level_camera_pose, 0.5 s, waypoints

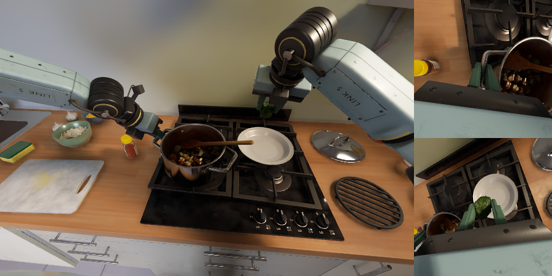R 168 244 416, 5 88 48, 97 8 -24, 35. L -155 361 430, 32 86 40, 90 -14 -42, 12. Camera 1326, 0 65 76, 100 0 0
R542561354505588548597508476035 L461590358532586540590486458012

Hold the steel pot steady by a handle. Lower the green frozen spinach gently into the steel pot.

R518553342502588547597509479032 L461590358532586540590486459009
